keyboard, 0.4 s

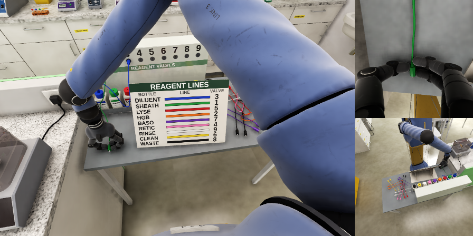R -319 704 410, 0 100 0, 97 0 22, 9, tips 0 -20 159, 15 7 161, -15 15 160. Base. Camera 1507, 0 77 64, 100 0 0

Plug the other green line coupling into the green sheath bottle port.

> r3 x9 thumb 0 9 -6 index 0 -8 -5 middle 0 -8 -3
